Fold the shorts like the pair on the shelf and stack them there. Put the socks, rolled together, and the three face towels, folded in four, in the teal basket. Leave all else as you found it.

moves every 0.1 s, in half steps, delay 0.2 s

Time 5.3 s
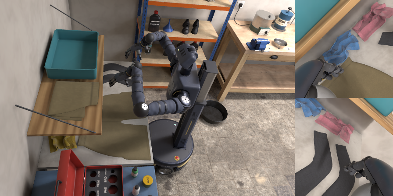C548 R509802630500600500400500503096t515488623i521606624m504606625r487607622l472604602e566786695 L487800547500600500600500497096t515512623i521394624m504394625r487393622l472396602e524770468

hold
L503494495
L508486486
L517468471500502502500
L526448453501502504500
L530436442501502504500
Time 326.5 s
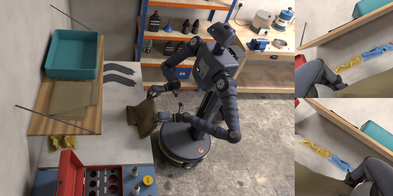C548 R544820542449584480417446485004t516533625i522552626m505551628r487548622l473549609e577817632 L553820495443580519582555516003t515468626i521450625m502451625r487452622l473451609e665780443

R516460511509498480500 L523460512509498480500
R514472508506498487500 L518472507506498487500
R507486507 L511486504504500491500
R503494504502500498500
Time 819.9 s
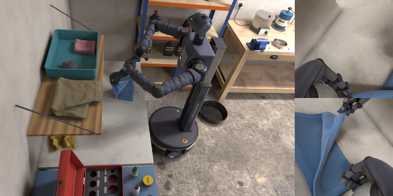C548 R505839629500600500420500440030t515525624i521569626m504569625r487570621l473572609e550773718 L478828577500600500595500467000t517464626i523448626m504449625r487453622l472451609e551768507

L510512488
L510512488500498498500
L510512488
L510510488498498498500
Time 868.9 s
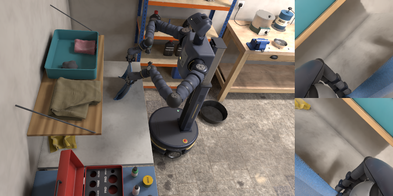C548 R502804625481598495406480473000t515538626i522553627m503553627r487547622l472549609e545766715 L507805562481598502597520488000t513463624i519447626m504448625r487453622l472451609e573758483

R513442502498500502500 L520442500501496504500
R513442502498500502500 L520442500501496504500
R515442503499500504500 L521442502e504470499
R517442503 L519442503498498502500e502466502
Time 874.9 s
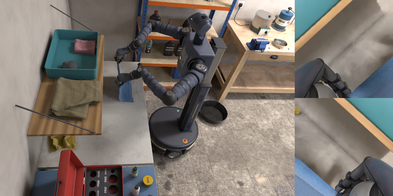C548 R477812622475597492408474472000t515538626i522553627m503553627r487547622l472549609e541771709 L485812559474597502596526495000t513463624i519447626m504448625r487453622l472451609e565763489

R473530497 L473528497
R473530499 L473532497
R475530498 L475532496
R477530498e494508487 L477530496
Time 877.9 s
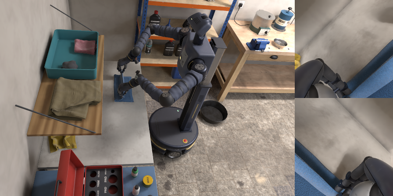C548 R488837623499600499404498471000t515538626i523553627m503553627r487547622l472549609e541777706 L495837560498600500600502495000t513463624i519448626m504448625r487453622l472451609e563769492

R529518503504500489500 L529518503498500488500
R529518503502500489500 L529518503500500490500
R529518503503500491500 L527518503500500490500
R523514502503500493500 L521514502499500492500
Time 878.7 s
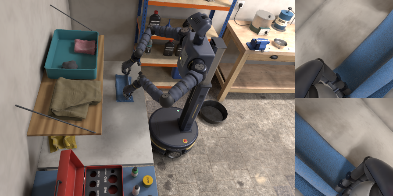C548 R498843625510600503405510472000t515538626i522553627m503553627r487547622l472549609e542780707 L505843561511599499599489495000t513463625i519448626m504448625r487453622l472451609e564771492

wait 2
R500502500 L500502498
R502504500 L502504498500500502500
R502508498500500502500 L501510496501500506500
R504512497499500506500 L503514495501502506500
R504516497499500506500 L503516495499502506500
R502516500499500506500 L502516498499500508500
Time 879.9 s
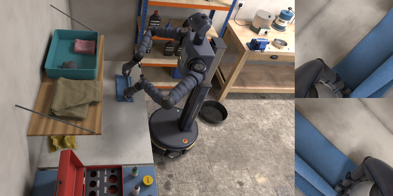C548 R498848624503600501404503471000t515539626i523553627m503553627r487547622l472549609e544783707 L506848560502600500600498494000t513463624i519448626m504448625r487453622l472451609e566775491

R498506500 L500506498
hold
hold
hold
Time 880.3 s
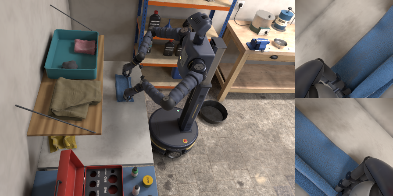C548 R498849624500600500404500471000t515539626i523553627m503553627r487547622l472549609e545784707 L506849560500600500600500494000t513463624i519448626m504448625r487453622l472451609e567775490

R502502502t502523491i497487495m502493496r500502500l500502500 L502502500t504479493i501511496m500504498r500498500l499498500
R505502503t501508496i498500499m501503498r500509501l499508501 L504502499t503493497i502500499m500495500r500489501l499493501
R505502503t500491499i499512500m501513500r499518501l499519501 L506502499t502508500i502488500m500487500r499480500l499481501
R507500503t500484499i500516500m500517500r500519500l500520500 L508500499t501514500i501483500r499480500l500479500
R507500503t500481499i500519499m500515499r501514500l501514499 L508500499t501516500i500483499m500485500r501486499l501485499
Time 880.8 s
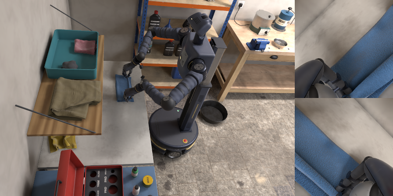C548 R499849624500600500404500471003t515539624i521557627m504557626r487555622l471557610e545784708 L506849560500600500600500494004t514463624i521444626m504443625r487444622l471443610e567776490

R506500501t500488500i500513498m500510499r501508499l501507499 L506500501t500512500i500486498m500491500l501492499
R504500501t500496500i500508497l501504500 L506500501t500504500i500491498m500495500r501497500
R504500501t500501500i500500499m501500500l500502500 L506500501t500499500i500495499
R506498501i500497500m500498500r500501500 L506500501t500498500i500502501
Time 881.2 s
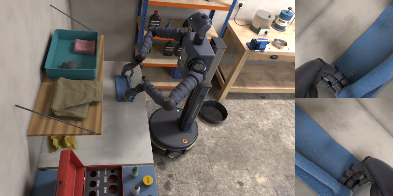C548 R500849625500600500404500471037t515522624i521574625m504572625r488570622l472572609e546784708 L508849560500600500600500494036t515479624i521426624m504430625r488430622l472428609e568776490

R506498501t500501500i500495501e498494502 L506500501i500504501
R507500503i500497501 L506500499i500505501
R506500501 L506500499
hold
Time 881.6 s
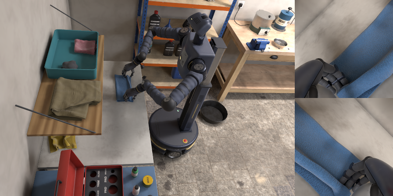C548 R502849625500600500404500471033t515523624i521571625m504570625r488571621l472573609e546784709 L509849560500600500600500494033t515477624i521428625m504430625r488429622l472427609e569776489

R502500500
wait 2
R500496500 L500496500
R500492500 L500490500
R500482500 L500482500
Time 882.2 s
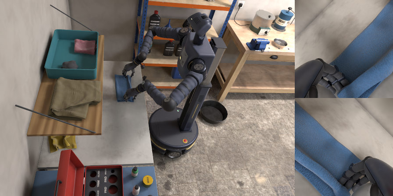C548 R502849625500600500404501471033t515523624i521571625m504570625r488571621l472573609e546784709 L510849560500600500600500494032t515477624i521429625m504430625r488429622l472427609e569776489

R500476500 L500476500
R500472500 L500472500
R500472500 L500472500
R500472500 L500472500
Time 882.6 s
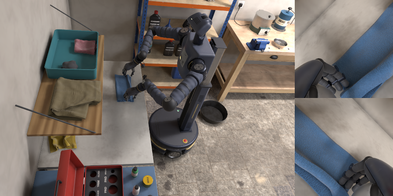C548 R502845625500600500404500471032t515523624i521571625m504570625r488571621l472573609e546782710 L510845560500600500600500494032t515477624i521430625m504430625r488429622l472427609e569774488

R500472498 L500474498e498482498
R500472498 L499472496e499478496
R497474496 L499474496
R497480496 L500480498
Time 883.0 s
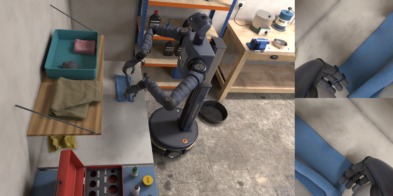C548 R502839625500600500404500471032t515523624i521571625m504570625r488571621l472573609e545779710 L509839560500600500600500494032t515477624i521430625m504430625r488429622l472427609e569770487

R500488498 L500488498
R500494500 L498494500
hold
hold
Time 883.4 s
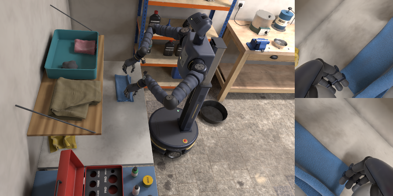C548 R502836624500600500404501471032t515523624i521571625m504570625r488571621l472573609e544778710 L509836559500600500600500494032t515477624i521430625m504430625r488429622l472427609e569769487

hold
R499498496500496500500t500491500i500509500m500509500r500509500l500509500 L500498498
R497498492500490500500t500488500i500512500m500512500r500512500l500512500
R494496487500480500500i500510500 L500496498
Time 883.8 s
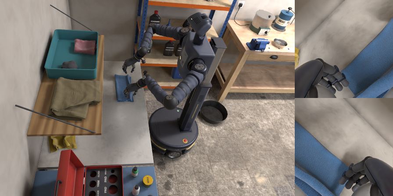C548 R502835624500600500405501470035t515522624i521572625m504572625r488572622l472574609e544778710 L509836559500600500600500494032t515477624i521430625m504430625r488429622l472427609e569769487

R491494481500472500500e494484499 L502494498498500500500
R490492479500468500500e491480497 L500492498
R490492477500468500500 L500492498
R492496477498468500500 L500492498
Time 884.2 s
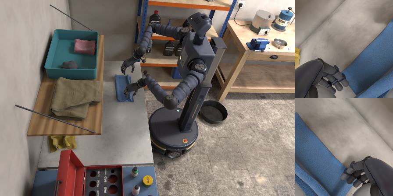C548 R500834621500600501412501453056t515512624i521582625m504582625r488582621l472584609e543775710 L509834559500600499600500494032t515477624i521430625m504430625r488429622l472427609e569768486

R489496475498468502500 L501494496
R492498477500468500500 L499494496
R492498477500468500500 L500492498
R491498475498468500500 L499492496
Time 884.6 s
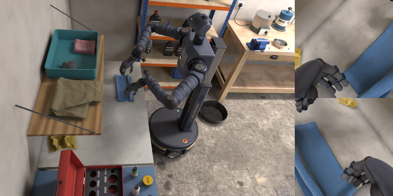C548 R498834616500600500425500433056t515511624i521582625m504582625r488582621l472585609e541773708 L509833558500600499600500494032t515477624i521430625m504430625r488429622l472427609e570767486

R493500475500468500500 L499494496
R495500474500468500500 L499494496
R493500473500468500500e484486477 L499492496
R495502472500468500500 L499492494500500502500
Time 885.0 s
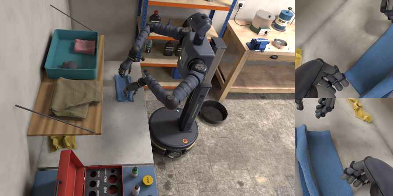C548 R496833610500600500443500418056t515511624i521582625m504582625r488582621l472585609e538772704 L509832557500600499600500494032t515477624i521430625m504430625r488429622l472427609e570767485

R495504472500468500500 L499492494
R495504470498468500500 L499492496
R495506470498468500500 L499492496500500502500
R495508472500468500500 L499494494
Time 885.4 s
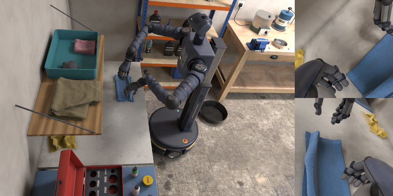C548 R495834604500600500464500407056t515511624i521582625m504582625r488582621l472585609e535771698 L509830556499600500600501494032t515477624i521430625m504430625r488429622l472427609e571766485

R497510472500468500500 L501494494501500504500
R497512472500468500500 L501494496
R495514472500468502500 L502496498501500504500
R495520474500468502500 L500498500499500506500
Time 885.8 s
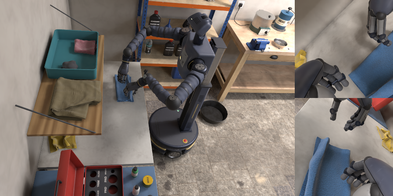C548 R494836598501600500487500401056t515511624i521582625m504582625r488582621l472585609e533775690 L509829555497600500600503494032t515477624i521430625m504430625r488429622l472427609e573765483

R496528476500470500500 L500500500499500506500
R497528482500476500500 L500500500501500506500
R498526490500484500500
R499514496 L502500500500500502500
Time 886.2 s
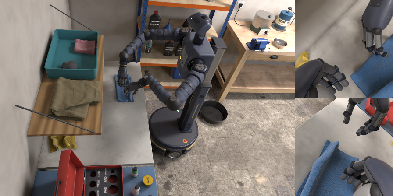C548 R493841593500600500509500400056t515511624i521582625m504582625r488582621l472585609e531780681 L508828555492600500600508494032t515477624i521430625m504430625r488429622l472427609e574766483

hold
hold
R500500502
hold
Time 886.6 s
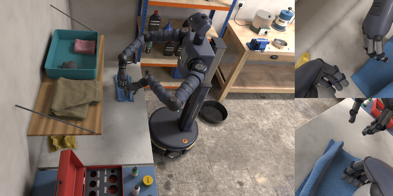C548 R493843592500600500512500401056t515511624i521582625m504582625r488582621l472585609e531781679 L508828555491600500599509494032t515477624i521430625m504430625r488429622l472427609e574766483

R500502500
R500506500 L500498500
R500510500
R500514502
R500518502500500502500e500500498 L500500500
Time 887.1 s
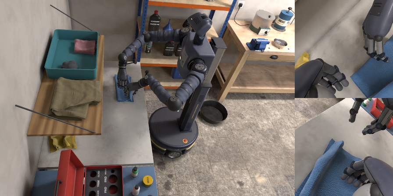C548 R493844592500600500512500401056t515511624i521582625m504582625r488582621l472585609e532782679 L508828555492600500599508494032t515477624i521430625m504430625r488429622l472427609e574766483

R502518500
R500512500
R500508500
R500504500
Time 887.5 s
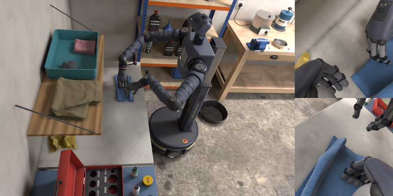C548 R493848592499600500512500401056t515511624i521582625m504582625r488582621l472585609e532782679 L508828555491600500599509494032t515477624i521430625m504430625r488429622l472427609e574766483

hold
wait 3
R500502502
R500504502
R500504500
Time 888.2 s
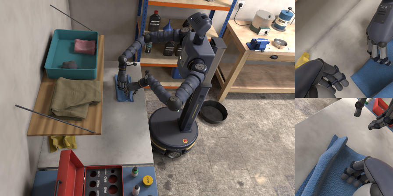C548 R493849592499600500512500401056t515511624i521582625m504582625r488582621l472585609e532783679 L508828555492600500599508494032t515477624i521430625m504430625r488429622l472427609e574766483

hold
R500502500
R500504500
hold
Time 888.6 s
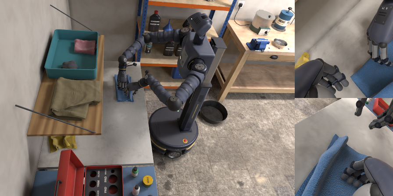C548 R493849593499600500512500401056t515511624i521582625m504582625r488582621l472585609e532783679 L508828555492600500599508494032t515477624i521430625m504430625r488429622l472427609e574766483

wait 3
R500502500
R500504500
hold
R500504500i500501500m500500501
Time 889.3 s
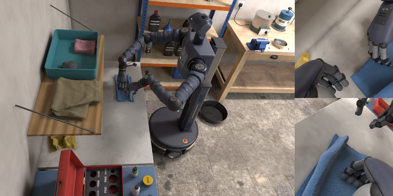C548 R493850593499600500512500401056t515511624i521582625m504582625r488582621l472585609e532784678 L508828555491600500599509494032t515477624i521430625m504430625r488429622l472427609e574766483

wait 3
R500504500t500506500i500495500m500495500r500495500l500496500
hold
R500506500i500495500m500495500r500495500l500496500
R500506502t500504500i500495500m500495500r500495500l500496500
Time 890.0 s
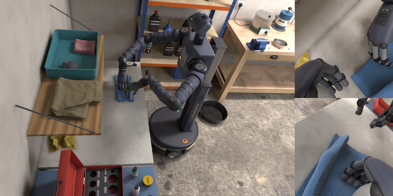C548 R493850592499600500512500401051t515514624i521579625m504579626r488579621l472581609e532784678 L508828555491600500599509494032t515477624i521430625m504430625r488429622l472427609e574766483

Rt500504500i500495500m500495500r500495500l500496500
Rt500504500i500495500m500495500r500495500l500496500
R500506502t500504500i500495500m500495500r500495500l500496500
R500508502t500504500i500495500m500495500r500495500l500496500
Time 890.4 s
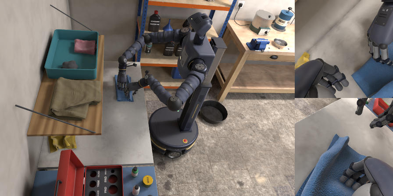C548 R493850592499600500512500401043t515517624i521575626m504574625r488573622l472577609e532784678 L508828555491600500599509494032t515477624i521430625m504430625r488429622l472427609e574766483

Rt500505500i500494500m500494500r500495500l500495500
R500506502502500500500t500505500i500494500m500494500r500495500l500495500
Rt500505500i500494500m500494500r500495500l500495500
R500508502t500505500i500494500m500494500r500495500l500495500
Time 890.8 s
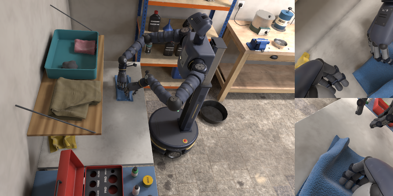C548 R493850592499600500512500401035t515520624i521570626m504569626r488567622l472571609e532784678 L509828555491600500599509494032t515477624i521430625m504430625r488429622l472427609e574766483

Rt500506500i500494500m500494500r500495500l501495500
Rt500506500i500493500m500494500r500495500l501494500
Rt500507500i500493500m500494500r500495500l500494500
Rt500507500i500492500m500494500r500495500l500495500
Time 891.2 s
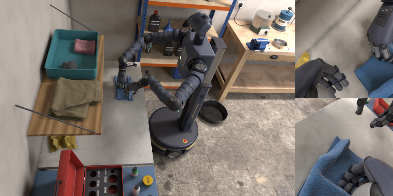C548 R493850592499600500512500401024t515524625i521564626m504562626r488561622l473565609e532784678 L509828555491600500599509494032t515477624i521430625m504430625r488429622l472427609e574766483

Rt500508499i500492499m500494499r500495500l500494500
Rt500508499i500491499m500493499r500495500l500494500
R501508504t501509499i500491498m500494499r500495500l500494500
Ri500495499m500494500r500495500l500494500
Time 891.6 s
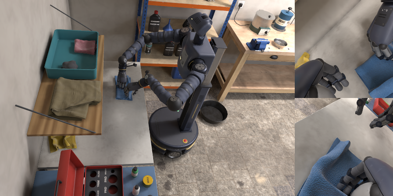C548 R493850592499600500512500401014t514528625i521557627m504556626r488555622l472558610e532784678 L509828555491600500599509494032t515477624i521430625m504430625r488429622l472427609e574766483

Rt501503500i500498499m500494500r500494500l500494500
Rt501503499m500493499r500494500l500495500
Rt501509498i500494498m501497498
Rt502518495i499490497m501496497
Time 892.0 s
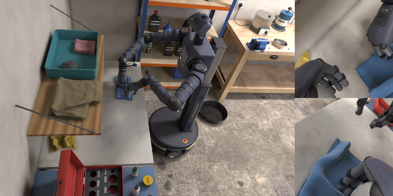C548 R493850592499600500512500401011t514528625i521556626m503552627r487550622l472550610e532784678 L509828555491600500599509494032t515477624i521430625m504430625r488429622l472427609e574766483

Rt503526492i499486495m501494496
Rt503527491i499485495r500499499
Ri499486494
Rt503525491i498486494m501493496
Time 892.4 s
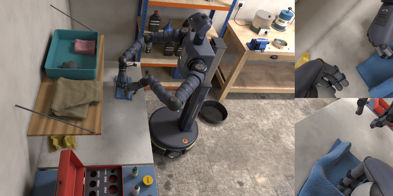C548 R493850592499600500512500401006t514532625i521554626m504552626r487548623l472549610e532784678 L508828555491600500599509494032t515477624i521430625m504430625r488429622l472427609e574766483

Ri498486494m501492497
Rt503525491
hold
Rm500492496
hold
hold
hold
hold
Rt503526491
hold
Ri499485494
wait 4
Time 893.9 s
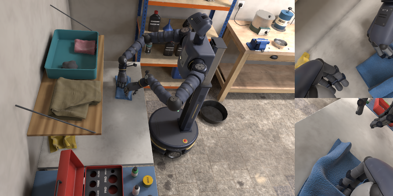C548 R493850592499600500512500401005t514532625i523553626m504552626r487549622l472549610e532784678 L508828555491600500599509494032t515477624i521430625m504430625r488429622l472427609e574766483

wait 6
R500500502
R500496502
R500488502
R500478502
R500472502
R500470500500500498500
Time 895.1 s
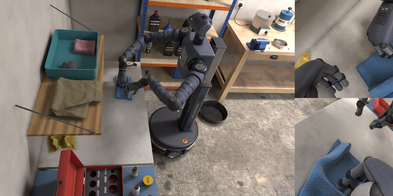C548 R493848593499600501512501401005t514532625i523553626m504552626r487549622l472549610e532782679 L508828555492600500599508494032t515477624i521430625m504430625r488429622l472427609e574766483

R500468500
R500468500
R500470500
R500470500
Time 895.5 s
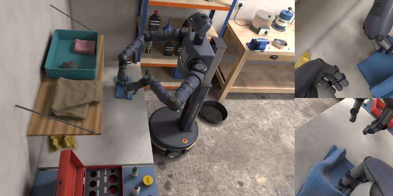C548 R493842593500600500512500401005t514532625i523553626m504552626r487549622l472549610e531779680 L508828555492600500599508494032t515477624i521430625m504430625r488429622l472427609e574766483

R500470500
R500472500
R500478500
R500486500500502498500e496486501
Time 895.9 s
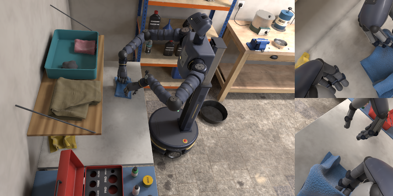C548 R493835593500600500512500401005t514532625i523553626m504552626r487549622l472549610e531777681 L508828555492600500599508494032t515477624i521430625m504430625r488429622l472427609e574766483

R500494500
R500498500500500500500
hold
hold
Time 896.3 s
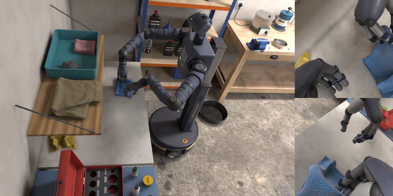C548 R493833593501600500511500401005t514532625i523553626m504552626r487549622l472549610e530775681 L508828555492600500599508494032t515477624i521430625m504430625r488429622l472427609e574766483

R500494500 L500496500
R500486500 L500490500
R500470500 L502480498
R500458500 L502470498
R502454500 L502466498
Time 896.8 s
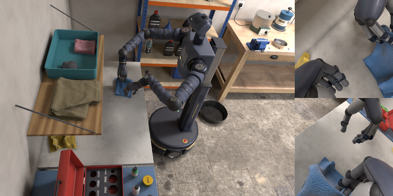C548 R493831593501600500511500401005t514532625i523553626m504552626r487549622l472549610e530773682 L508827555492600500599508494032t515477624i521430625m504430625r488429622l472427609e575765482

R502456500 L500468498
R500454500500500502500 L500468498
R500454500 L500466498500500502500
R500454500 L502466498
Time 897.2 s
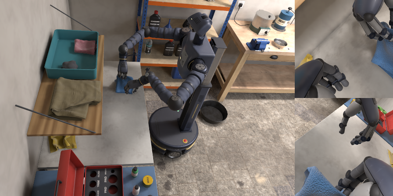C548 R493821593500600500511500401005t514532625i523553626m504552626r487549622l472549610e529769683 L508820554491600500599509494032t515477624i521430625m504430625r488429622l472427609e575763481

R502454500e499472504 L502466498
R502454500e499470504 L500468498
R500454502 L500468498
R500454502 L502466498
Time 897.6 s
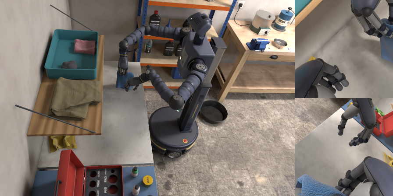C548 R493811592500600500511500401005t514532625i523553626m504552626r487549622l472549610e529763683 L509813554491600501599509494032t515477624i521430625m504430625r488429622l472427609e576760481

R500454502 L502466500
R502454502e500488502 L500464500e500478500
R502456502e500478502 L500466500
R500454502e498472500 L500466500
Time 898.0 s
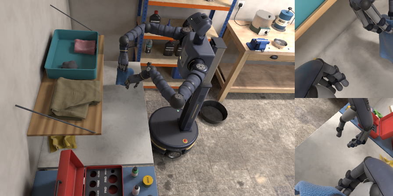C548 R493802593500600500511500401005t514532625i523553626m504552626r487549622l472549610e529760683 L509806554491600501599509494032t515477624i521430625m504430625r488429622l472427609e577756480

R498452502e500472500 L502464500e502492500
R503456504e500478498 L502464498e500490502
R503456504e500478500 L500464498e500484502
R500466502e500482500 L500474500e500486502
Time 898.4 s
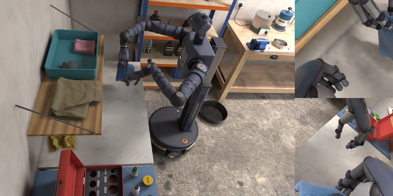C548 R494791593500600500511500401005t514532625i523553626m504552626r487549622l472549610e529754683 L509797553491600500599509494032t515477624i521430625m504430625r488429622l472427609e577753480

R500480502 L500486502
L500494500
hold
hold
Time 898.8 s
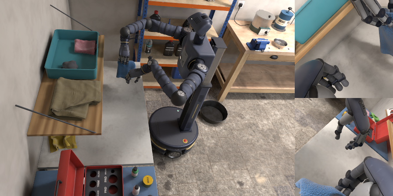C548 R494786594500600500511500401005t514532625i523553626m504552626r487549622l472549610e529751683 L509793553491600500599509494032t515477624i521430625m504430625r488429622l472427609e577751480

R500498500
hold
hold
hold
